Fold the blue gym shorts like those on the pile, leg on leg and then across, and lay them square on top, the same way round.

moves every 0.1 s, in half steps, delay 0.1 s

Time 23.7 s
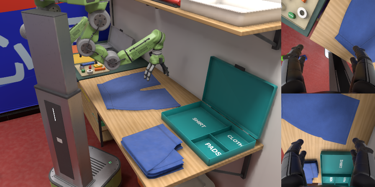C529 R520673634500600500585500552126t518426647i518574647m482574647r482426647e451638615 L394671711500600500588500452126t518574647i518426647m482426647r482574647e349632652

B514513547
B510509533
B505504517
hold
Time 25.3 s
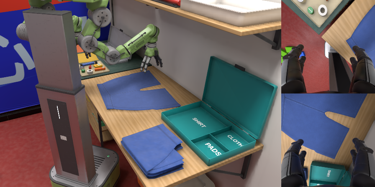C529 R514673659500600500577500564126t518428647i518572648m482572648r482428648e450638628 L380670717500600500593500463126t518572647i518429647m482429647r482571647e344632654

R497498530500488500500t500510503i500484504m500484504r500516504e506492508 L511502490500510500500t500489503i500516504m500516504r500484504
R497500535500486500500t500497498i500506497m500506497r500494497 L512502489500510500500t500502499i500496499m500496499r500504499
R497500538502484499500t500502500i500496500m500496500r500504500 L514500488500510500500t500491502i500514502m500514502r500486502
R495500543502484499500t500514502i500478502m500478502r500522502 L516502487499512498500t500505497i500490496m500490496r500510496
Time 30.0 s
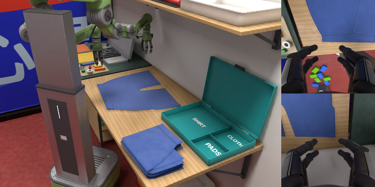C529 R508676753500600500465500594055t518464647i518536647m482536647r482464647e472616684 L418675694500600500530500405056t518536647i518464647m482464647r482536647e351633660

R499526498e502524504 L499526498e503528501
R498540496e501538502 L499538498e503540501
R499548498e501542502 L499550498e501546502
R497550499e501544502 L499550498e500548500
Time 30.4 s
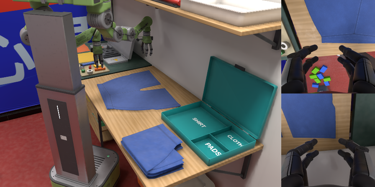C529 R508684753500600500465500594055t518464647i518536647m482536647r482464647e472623684 L418684694500600500530500405056t518536647i518464647m482464647r482536647e351641660

R496546497e501544502 L497546499e501548502
R498540496e501542502 L497542499e501544502
R498542496e502542504 L497544499e501544502
R499542498e502542504 L499542498e503544501
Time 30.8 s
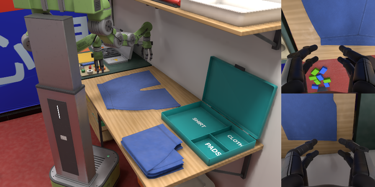C529 R508694753500600500465500594055t518464647i518536647m482536647r482464647e472633684 L418694694500600500530500405056t518536647i518464647m482464647r482536647e351650660

R497542499e502544504 L499542498e503544501
R497544499e501544502 L499546498e501546502
R496542497e501544502 L497544499e501546502
R498538496e501542502 L497540499e503544501
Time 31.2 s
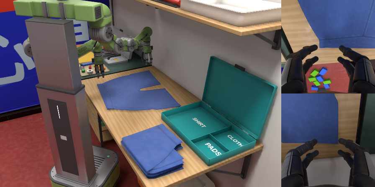C529 R508702753500600500465500594055t518464647i518536647m482536647r482464647e472640684 L418702694500600500530500405056t518536647i518464647m482464647r482536647e351658660

R499530498e502538504 L497532499e503538501
R499518498e502524504 L499518498e503524501
Re502510504 L499506498
hold
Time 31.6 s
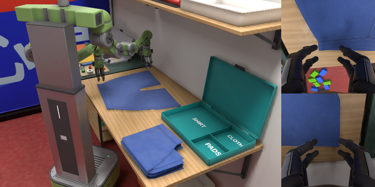C529 R508708753500600500465500594055t518464647i518536647m482536647r482464647e472649684 L418708694500600500530500405056t518536647i518464647m482464647r482536647e351665660

hold
hold
R498506501 L498506501
R497512504 L498512505500498500500
R499516507 L497518508499496498500e500500500
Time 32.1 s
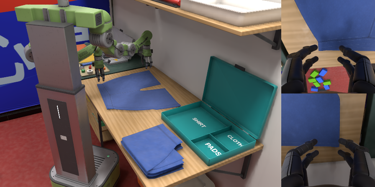C529 R508709753500600500465500594055t518464647i518536647m482536647r482464647e472648685 L418709694500600500531500405056t518536647i518464647m482464647r482536647e352666660

R499518507 L497520508e498496501
R499522507500498500500e503496505 L497524508500496500500e500506500
R499522507e505482511 L499524507500496500500
R500522509e507478514 L499524507500496500500e503504501
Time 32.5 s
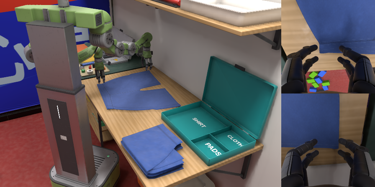C529 R508714755500600500464500593055t518464647i518536647m482536647r482464647e472648686 L418714696500600500533500406056t518536647i518464647m482464647r482536647e351666660

R499522507 L499522507502496499500
R499524503500498500500 L496526504500494500500
R498520501 L496522502
R497518499e502492504 L497520499499498498500e500520500
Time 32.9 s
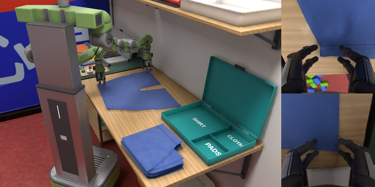C529 R509719757500600499463500593055t518464647i518536647m482536647r482464647e473644689 L417719698500600500537500407056t518536647i518464647m482464647r482536647e351668660

R497518499 L499518498
R499514498 L499516498
R498512496 L499514498
R498510496 L499512498
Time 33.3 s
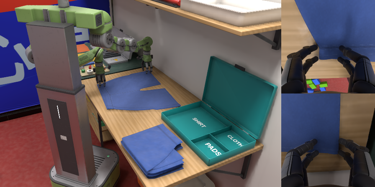C529 R509723757500600500463500593055t518464647i518536647m482536647r482464647e474642690 L417723698500600499537499407056t518536647i518464647m482464647r482536647e351671660

R498508496e504484503 L499510498
R498506496e503482505 L497508499
R497506495 L497506499
hold
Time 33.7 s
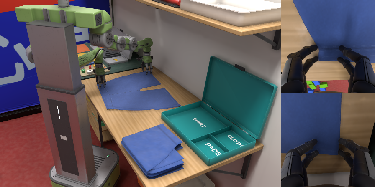C529 R509724757500600500463500593055t518464647i518536647m482536647r482464646e474640691 L418724698501600499537499407056t518536647i518464647m482464647r482536646e351671660

R496504497
hold
Rr500499500 Lr500501501
Rt500502500i500498500m500498500r500502500 Lt500497500i500502500m500502500r500498501
R499504494t500510498i500485497m500485497r500514498 L498504496t500489498i500516497m500516497r500484498
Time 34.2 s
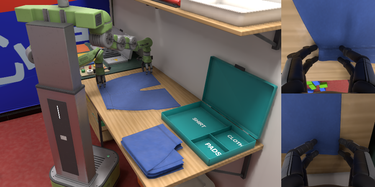C529 R509724757500600499463501593055t518464647i518535647m482535647r482464646e475639692 L418724698501600499537499407055t518536647i518464647m482464647r482536646e351671660

R500504491t500522494i500470491m500470491r500530492 L499506494t500476493i500533489m500533489r500467490
R500504491t500533488i500456480m500456480r500545481 L499506494t500465486i500547477m500547477r500452477
R499502494t500530488i500463481m500463481r500540481e498522487 L499502494t500473489i500535483m500535483r500463482
R499498494t500516495i500482493m500481493r500520492e498520487 L499498494t500487497i500515496m500516495r500482494
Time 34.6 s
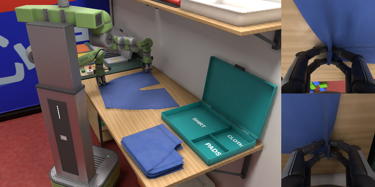C529 R509725756500600499463500593001t518488640i518505637m482507638r482491639e474641691 L418725697500600499537499407002t518513640i518494637m482492638r482510639e351672660

R500496491t500510498i500489498m500486497r500515496e499516489 L501498493t500491499i500509499m500512498r500486497
R500496491t500504500i500496501m500493500r500508499e500510491 L501500493t500496500i500503501m500505500r500493499
R499500489t500495503i500508505m500506504r500496503 L501502493t500504502i500492504m500495503r500504502
R500502491t500489503i500517506m500515505r500487504 L501502493t500511503i500484506m500487505r500513504
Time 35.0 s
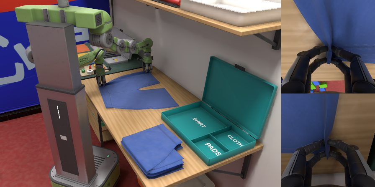C529 R510725755500600500463500593003t518488643i518506641m482508642r482490643e474645688 L418725696500600499537499407005t518512643i518492642m482490642r482510642e351672660

R500502491t500491504i500516506m500514505r500488504 L501502493t500509504i500486506m500488505r500512505
R500500491t500492503m500510503r500489503 L501500493t500509503i500491503r500511504
R501502488t500498502i500501501m500501501r500497502 L500502491t500502502i500499501m500500501r500503503
R502504490t500504499i500491498m500491498r500507499 L500504491t500496499i500509497m500510497r500493498
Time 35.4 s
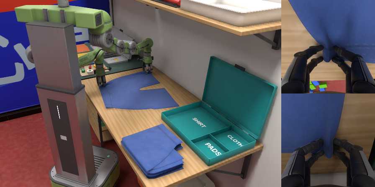C529 R510724754500600500463500593025t518480646i518521647m482521647r482480646e474647687 L419724695501600500537499407025t518520646i518480646m482479647r482519646e351672660

R502504490t500517493i500473488m500473488r500526489 L501506493t500482493i500527488m500527488r500476489
R500504491t500528485i500459476m500459476r500540477 L501504493t500472485i500541476m500541476r500462477
R500502491t500529483i500461473m500461473r500539473 L499502494t500471483i500539473m500538473r500462474
Ri500466476m500464475r500535475 L499500494t500474485i500535476m500537475
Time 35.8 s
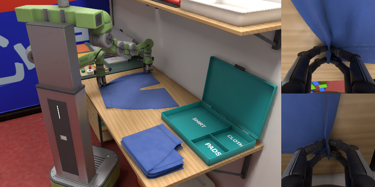C529 R511725752500600500463500593000t519491642i518507641m482508642r482493642e474649686 L419725693500600499537499407002t518511643i518493642m482491642r482509642e350672660

R500496491t500525486r500535476 L501500493
R500498491 L501500493i500536475
R500500491i500465476 L501500493t500474485m500537474r500463475
R500498496t500525485m500464475
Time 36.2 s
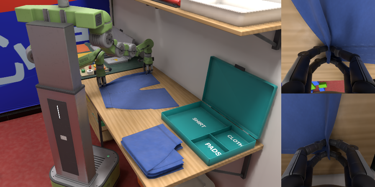C529 R511725751500600500463500593000t519492643i518508642m482508642r482493642e474650685 L420725692500600499537499407002t518510643i518492642m482491643r482509643e350672659

Ri500464475 Lt500474484
Rr500536475 Lr500463474
Li500537474m500538473
hold
hold
Rm500463474 Lt500473484
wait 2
R498490496 L498496496
R499482494 L500492496
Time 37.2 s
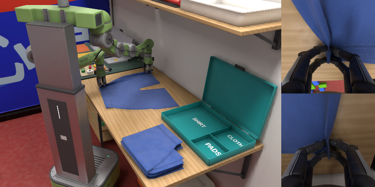C529 R511725751500600500463500593000t519491643i518507642m482507642r482493642e474650685 L420725692500600499537499407002t518510643i518492643m482491643r482509643e350672659

R498476492t500526484 L500490496
R500470491500498500500r500537474 L500488496500498500500
R500468491i500464474 L499486494
R499466489500498500500e499506494 L501484493
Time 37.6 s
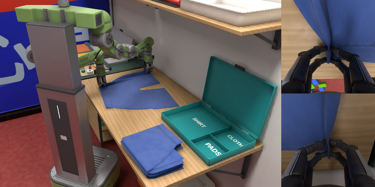C529 R511719750500600500462500593000t519492643i518507642m482507643r482493643e473651683 L420722691500600499538499407002t518510644i518492643m482491643r482509643e350671659

R499464489e498506492 L501482493500498500500
R500462487500498500500e501502493 L498482492
R502458486 L500480491
R500460482 L499480489500498500500
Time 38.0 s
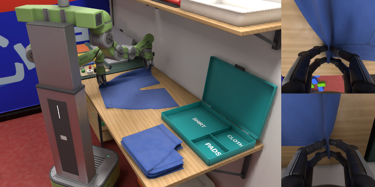C529 R512711747500600500461500592000t519492643i518507642m482507643r482493643e473653680 L420718690500600499539499408002t518510644i518492643m482491643r482509643e351669659

R500458482500498500500 L501480488
R500458482 L501478488500498500500r500462473
R502458481498496501500 L501478488500498500500
R504458480498496501500 L501478488500496500500
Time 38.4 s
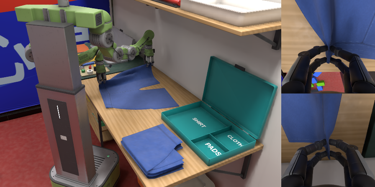C529 R512703744500600501460499592000t519492643i518507642m482507643r482493643e473652678 L421714688500600500540499409002t518510644i518492643m482491643r482509643e351668659

R504460478 L501478488
R504460476500498500500 L500480487500498500500
R503462474500496500500 L502480486500496500500
R504464476498496501500 L502480486
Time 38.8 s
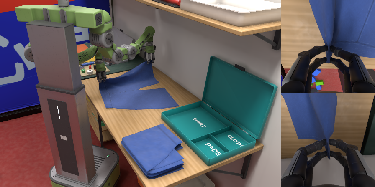C529 R514695739500600501458499591000t519492643i518507642m482507643r482493643e473650675 L422710685500600500543500410002t518510644i518492643m482491643r482509643e351666659

R504466476498496501500 L502480486500498500500
R504468476 L502482486500498500500
R505470475500498500500 L503484487500496500500
R504474476500496500500 L501486488
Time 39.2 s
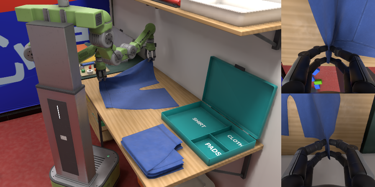C529 R515688734500600501456499590000t519492643i518507642m482507643r482493643e473648673 L423706683500600500545500411002t518510644i518492643m482491643r482509643e352664659

R503476479 L501486488500498500500
R504478480 L499486489500498500500
R503480483497498499500 L499488489
R501484484e498480492 L500490491e502498499
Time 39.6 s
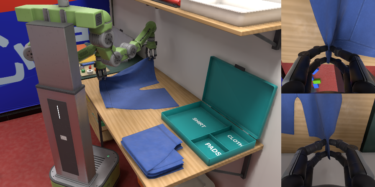C529 R516684730500600500454500589000t519492643i518507642m482507643r482493643e473645670 L423704681500600500546500411002t518510644i518492643m482491643r482509643e352662659

R500490491500498500500e500486496
Re502496499 L499498498500498500500
L497500499
hold
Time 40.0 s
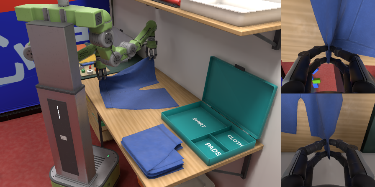C529 R516683729500600500453500588000t519492643i518507642m482507643r482493643e473644670 L423703680500600500547500412002t518510644i518492643m482491643r482509643e352663659

hold
hold
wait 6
B498500495
B494499483
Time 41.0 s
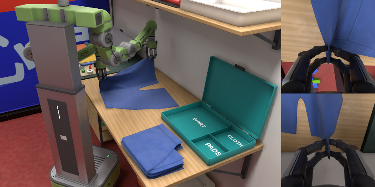C529 R516683729500600500453500589000t519492643i518507642m482507643r482493643e473644670 L423703680500600500547500412002t518510644i518492643m482491643r482509643e352663659

B488498466
B482498451
B477498439
B474498432
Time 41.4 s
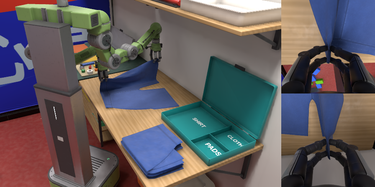C529 R528684704500600500466500594000t519492643i518507642m482508643r482493643e477644650 L429703668500600500534500406002t518510644i518492643m482491643r482509643e356663656

B474497430
B476497433
Rr500537473 B479498440
B483499451
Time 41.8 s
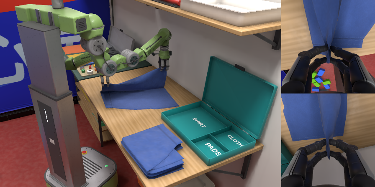C529 R537683668500600501483499598000t518492643i518507642m482507643r482493643e478644628 L434703650500600500517500402002t518510644i518492643m482491643r482509643e359662653

B488499467
B494499484
hold
hold
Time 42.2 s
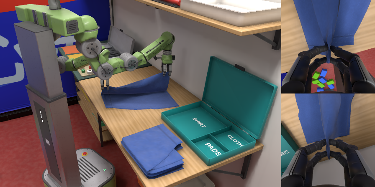C529 R539683651500600501491499600000t518492643i518507642m482507643r482493643e477644613 L434703642500600500509500400002t518510644i518492643m482491643r482509643e361663650

B500500500
hold
hold
hold
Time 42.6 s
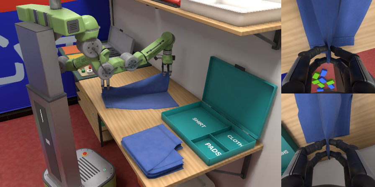C529 R540683652500600500491500600000t518492643i518507642m482507643r482493643e477644613 L435703642500600500509500400002t518510644i518492643m482491643r482509643e361663650

hold
hold
hold
hold
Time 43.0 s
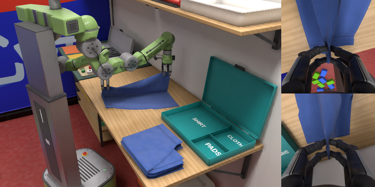C529 R540683652500600500491500600000t518492643i518507642m482507643r482493643e477644613 L435703642500600500509500400002t518510644i518492643m482491643r482509643e361663650

hold
hold
hold
hold
R500502494503500500500 L500502497
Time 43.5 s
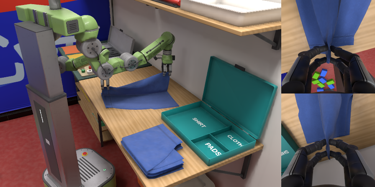C529 R540683652500600500491500600000t518492643i518507642m482507643r482493643e477644613 L435703642500600500509500400002t518510644i518492643m482491643r482509643e361663650

R501508490 L500504494
R502512486504498501500e501508490 L499506492503498500500
R503514484507498501500e499506486 L501506490
R506518481507498501500 L501508490503498500500
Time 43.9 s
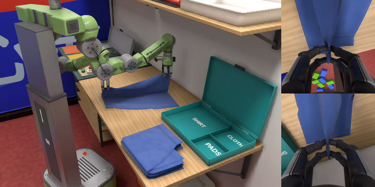C529 R540685650499600503490497599000t518492643i518507642m482507643r482493643e477645612 L435704641499600501510501401002t518510644i518492643m482491643r482509643e362663650

R504518480507498501500 L501508490503498500500
R505520478507498501500 L502510489503498500500
R504522480508498499500 L502510489503498500500
R505524478508498499500 L502512489503498500500
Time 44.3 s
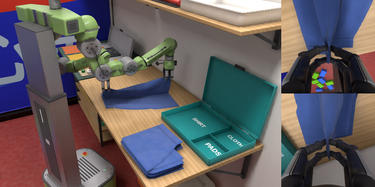C529 R542691645498600509488491599000t518492643i518507642m482507643r482493643e476650607 L436707638499600503512503401002t518510644i518492643m482491643r482509643e363665649

R505524478508498499500i500463474 L502514489503498500500
R505528478510498501500 L502512489503498500500
R507528480510498501500 L502514489503498500500
R507528480510496501500 L503514490504498498500
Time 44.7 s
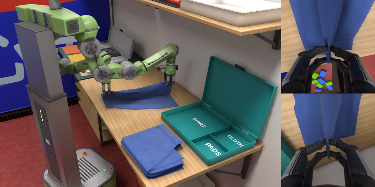C529 R544697641498599516487484598000t518491643i518507643m482507643r482493643e476655603 L437710636499600506514506401002t518510644i518492643m482491643r482508643e365666648

R506528481510496501500 L502514491504498498500
R504530480510498501500 L501514493504498501500
R504530483510498501500 L501514493504496501500
R504530483510498501500 L502514491504496501500
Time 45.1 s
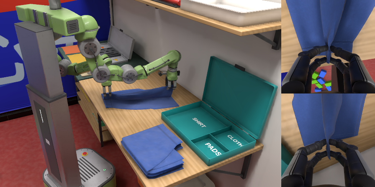C529 R545703637496597522485477596000t518491643i518507643m482507643r482493643e476658600 L438713635498600509515509402002t518510644i518492643m482491643r482508643e366667648

R505528485511496502500 L501514493504498498500
R503528487511496502500 L501514493504498498500
R503526487510498501500 L500514494504498501500
R503526487510498501500 L500514494504498501500
